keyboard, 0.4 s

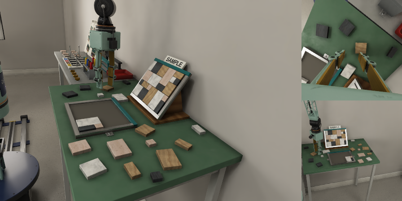R -197 328 976, 0 100 -2, 58 2 81, 60. Base. Camera 384, 3 38 92, 100 -8 0

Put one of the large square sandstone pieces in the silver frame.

> a2 f4 w39 q6
